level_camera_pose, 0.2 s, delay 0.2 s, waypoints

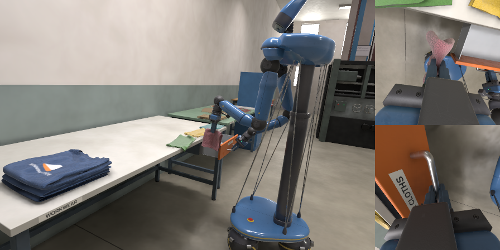R 434 575 1895, -53 80 29, 70 60 -37, 12. L 212 374 1648, -9 99 5, 47 0 88, 9. Base. Camera 1266, 1 20 98, 100 -7 0
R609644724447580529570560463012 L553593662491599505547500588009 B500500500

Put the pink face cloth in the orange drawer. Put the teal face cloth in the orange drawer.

R613644722446579529570561463000 L553593662491599505548500588005
